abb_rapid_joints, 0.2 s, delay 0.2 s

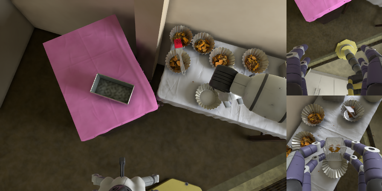R joints 119 25 -124 85 102 -93 -130, 776 -371 868, -1 -42 -91, -100 1 0, 65, tips 29 -43 234, 29 47 234, -29 48 234, -29 -47 234. L joints 127 41 -92 117 -56 97 -27, 484 218 1060, 0 0 -100, -25 -97 0, 202, tips 29 117 235, 29 -117 235, -29 -117 235, -29 117 235. Torso joints 461. Camera 625 120 2039, 18 -5 -98, -24 -97 1
T_ROB_R: MoveAbsJ [119.4,25.4,-123.9,85.3,102.4,-92.9,-129.6], vmax, fine, tool0;
T_ROB_R: g_MoveTo 64.6;
T_ROB_R: Set_thumb [29.5,-43.3,233.8];
T_ROB_R: Set_index [29.5,46.9,233.7];
T_ROB_R: Set_middle [-29.5,48.1,234.5];
T_ROB_R: Set_ring [-29.5,-47.0,234.1];
T_ROB_L: MoveAbsJ [126.9,41.3,-91.9,116.8,-55.6,97.2,-26.9], vmax, fine, tool0;
T_ROB_L: g_MoveTo 201.7;
T_ROB_L: Set_thumb [29.5,116.8,234.6];
T_ROB_L: Set_index [29.5,-116.6,234.6];
T_ROB_L: Set_middle [-29.5,-116.7,234.6];
T_ROB_L: Set_ring [-29.5,116.8,234.5];
Set_torso [461.0];

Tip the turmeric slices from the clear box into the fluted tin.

T_ROB_R: MoveAbsJ [119.6,19.1,-127.2,85.6,98.2,-95.2,-129.8], vmax, fine, tool0;
T_ROB_R: g_MoveTo 49.6;
T_ROB_R: Set_thumb [29.5,-39.1,232.8];
T_ROB_R: Set_index [29.5,40.4,232.4];
T_ROB_R: Set_middle [-29.5,36.2,232.5];
T_ROB_R: Set_ring [-29.5,-36.7,231.6];
T_ROB_L: MoveAbsJ [126.9,41.2,-91.9,116.9,-55.6,97.1,-26.8], vmax, fine, tool0;
